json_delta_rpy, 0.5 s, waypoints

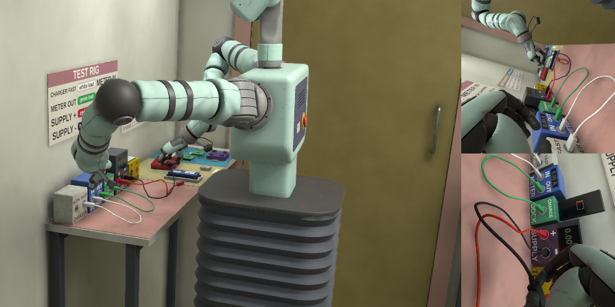R 371 -256 83, 26 -34 -90, 80 61 0, 3, tips 15 27 91, 15 48 92, 6 38 52. L 430 154 132, 42 -30 -86, 8 95 -30, 8, tips 15 -25 91, 15 -54 92, 6 -36 62. Base. Camera -278 1605 651, 22 -94 -25, -97 -24 6

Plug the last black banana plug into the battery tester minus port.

{"right": {"position": {"x": 23.7, "y": 2.1, "z": -10.4}, "rotation": {"roll": 0.2, "pitch": -0.6, "yaw": 21.5}, "grip": 0.00, "thumb": {"thumb_x": 2.4, "thumb_y": 17.0, "thumb_z": -9.5}, "index": {"index_x": 3.3, "index_y": -14.0, "index_z": -9.5}, "middle": {"middle_x": 0.0, "middle_y": 0.0, "middle_z": -0.1}}, "left": {"position": {"x": 0.2, "y": -6.9, "z": -0.3}, "thumb": {"thumb_x": 0.5, "thumb_y": 0.4, "thumb_z": 0.0}, "index": {"index_x": -0.2, "index_y": 0.3, "index_z": -0.1}, "middle": {"middle_x": 0.0, "middle_y": -0.3, "middle_z": -0.4}}, "base": {"forward": 0.1, "left": 0.0, "turn_left": 0.0}}
